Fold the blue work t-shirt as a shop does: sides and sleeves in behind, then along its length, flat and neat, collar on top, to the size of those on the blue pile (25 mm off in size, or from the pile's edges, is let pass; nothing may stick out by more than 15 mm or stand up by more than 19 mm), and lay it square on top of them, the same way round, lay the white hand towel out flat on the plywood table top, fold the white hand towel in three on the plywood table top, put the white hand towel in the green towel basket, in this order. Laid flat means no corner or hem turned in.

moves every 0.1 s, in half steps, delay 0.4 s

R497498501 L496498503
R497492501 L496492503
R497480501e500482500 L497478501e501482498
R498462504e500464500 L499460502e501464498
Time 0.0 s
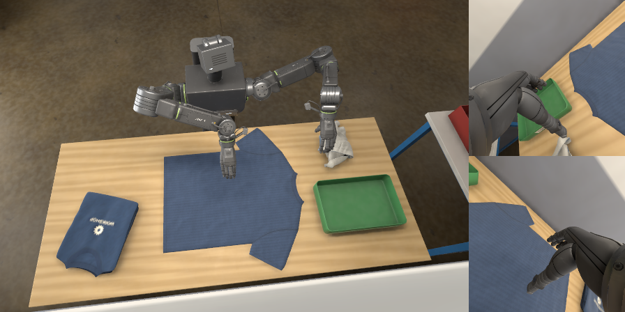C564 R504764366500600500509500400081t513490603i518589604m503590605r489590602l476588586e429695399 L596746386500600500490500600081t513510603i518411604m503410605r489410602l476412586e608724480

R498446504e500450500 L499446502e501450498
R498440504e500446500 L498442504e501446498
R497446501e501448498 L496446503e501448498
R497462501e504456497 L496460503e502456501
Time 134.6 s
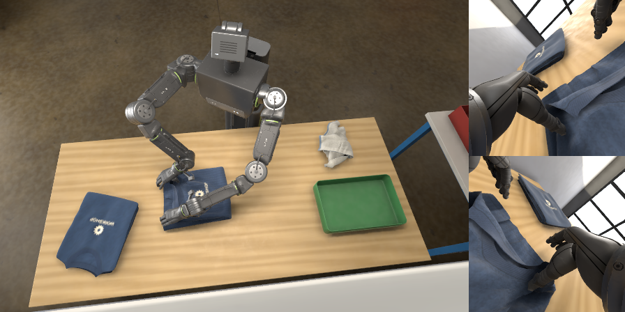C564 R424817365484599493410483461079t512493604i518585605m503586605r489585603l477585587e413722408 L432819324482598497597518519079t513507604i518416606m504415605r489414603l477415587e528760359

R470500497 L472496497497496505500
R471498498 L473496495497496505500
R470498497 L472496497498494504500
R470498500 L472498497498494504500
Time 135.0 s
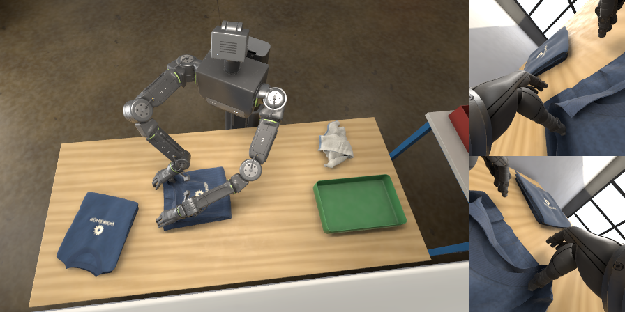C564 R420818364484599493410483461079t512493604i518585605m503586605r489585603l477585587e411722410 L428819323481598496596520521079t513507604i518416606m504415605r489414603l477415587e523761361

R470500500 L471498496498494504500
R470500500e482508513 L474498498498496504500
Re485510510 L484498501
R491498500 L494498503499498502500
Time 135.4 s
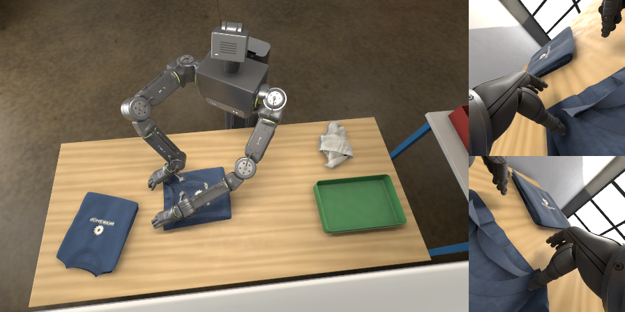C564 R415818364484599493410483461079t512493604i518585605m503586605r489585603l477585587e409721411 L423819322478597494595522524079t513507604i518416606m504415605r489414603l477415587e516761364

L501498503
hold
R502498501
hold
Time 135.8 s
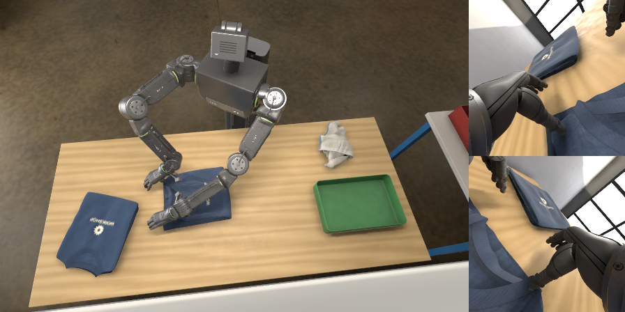C564 R411818364485599493410483461079t513493604i518585605m503586605r489585603l477585587e406722413 L419819321477597494594524525079t513507604i518416606m504415605r489414603l477415587e510760368

hold
hold
L506494506
hold
hold
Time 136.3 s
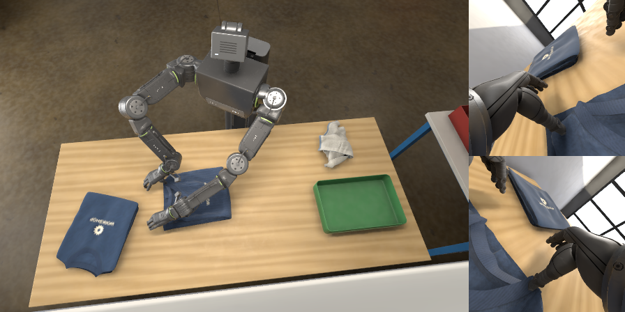C564 R411818364484599493410483461079t513493604i518585605m503586605r489585603l477585587e406722413 L419819321477597493594524526079t513507604i518416606m504415605r489414603l477415587e510760368

hold
hold
hold
R500482500t500503500i500499500m500498500r500498500 L503482504501500498500t500497500m500503500r500501500l500502501
R499466502501500498500t500508500i500494500m500492500r500493500l500495502 L503466504502500496500t500491500i500505499m500508500r500507500l500507503
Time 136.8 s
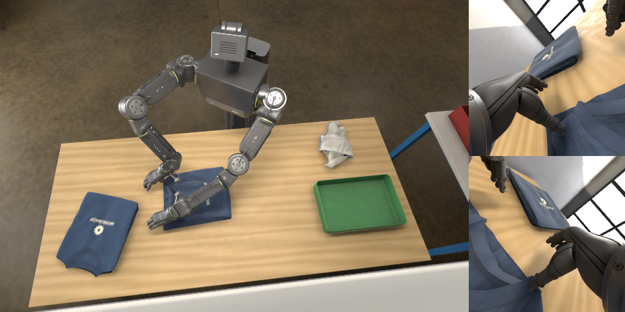C564 R411818364484599493410483461079t513493604i518585605m503586605r489585603l477585587e406722413 L419818321477597493594524526079t513507604i518416606m504415605r489414603l477415587e511760367

R497452501502500496500t500512500i500490500m500489500r500489500l500492504 L504452502t500488500i500509499m500512500r500511500l500509504
R501450503503500495500t500511500i500490500m500488500r500489500 L508450502501500494500t500489500i500509499m500511500r500511499l500508503
R520454509504502493500t500504500i500492500m500495500r500496500l500493503 L524454501502502492500t500496500i500503500m500505500r500504499l500506502
R546464515505502491500t500503500i500497500m500496500r500496500l500497501e507472499 L543460505504504488500i500501500m499500500r500504500e544470464
R566470521505504491500i500497500l500496501 L560464502502506488500t500492500i500505500m500502500
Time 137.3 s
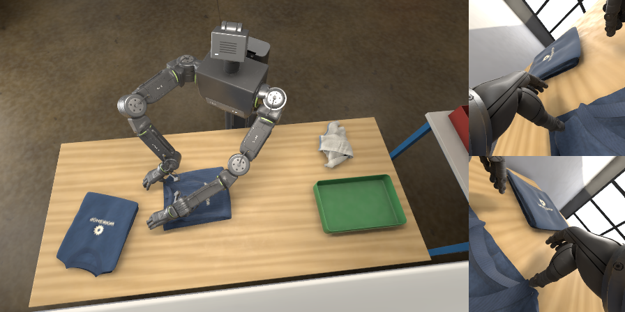C564 R410814363485599493410484461065t513501605i518579606m503579605r489579603l477581589e405719415 L419815321478597494594523526064t513499605i518422606m504422605r489421603l477421590e512758365

R574470523504504493500t500507500i500499500 L566466503503506486500t500498500i500502500m500502500
R578472523504504493500t500501500i500500499 L568468504503506486500t500496500i500502500
R575472524505504491500t500506500i500498500m500497500e529474484 L566468503505506487500t500502500i500501500
R574472523503504490500t500498500i500499500m500499500e540464480 L566470503505506487500
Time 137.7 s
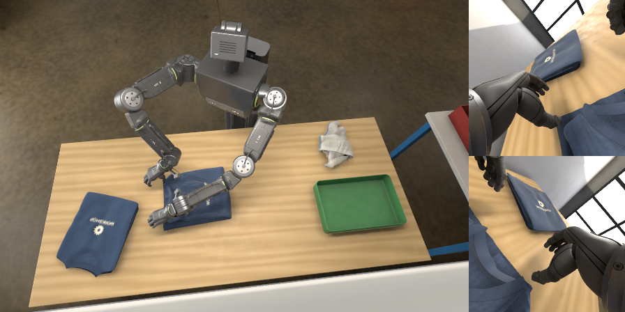C564 R417806366490599496408490462051t513507605i518571606m503571605r489571603l477572593e405714416 L426807321485599495596516524051t513491605i518428605m503428605r489428602l476427592e519753360

R574472523503502490500e547456480 L564468502505506487500
R575472526505502491500i500501500m500501500e549456481 L564468502504506484500
R569474523505502491500l500502499e545464483 L562470503503506486500
R550482517l499503499 L544478503503504490500
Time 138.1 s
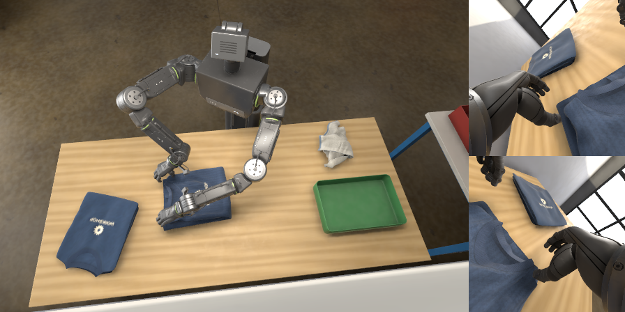C564 R429802369494600498407494463046t513511605i518570606m503569606r489571603l477570593e409709413 L435803321491600498597509522050t513491605i518429605m503429605r489429602l476427592e530749354

R527490510502502496500
hold
hold
hold
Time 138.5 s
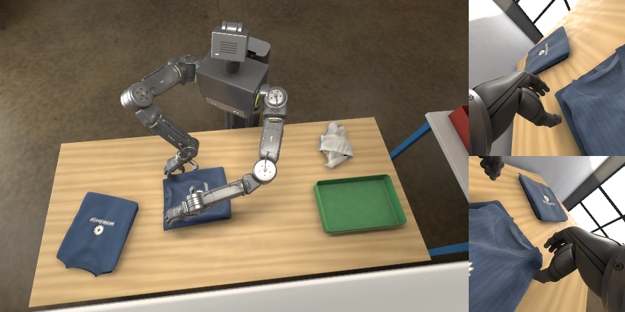C564 R441798373499600500407499465049t513508605i518571606m503570605r489571603l478570593e417703410 L446798321499600500598501518050t513492605i518429605m503429605r489429602l476427592e538746352

hold
R501498503
hold
L499500502
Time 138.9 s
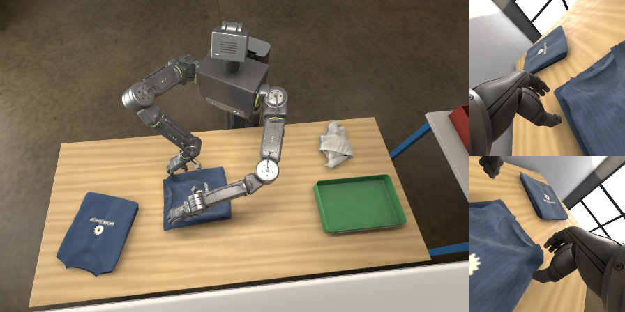C564 R441798373500600500406500465050t513508605i518571606m503570605r489571603l477570593e417703410 L446798321500600500598500518050t513492605i518429605m503429605r489429602l476427592e538745352

hold
hold
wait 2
B502496500
B509486500
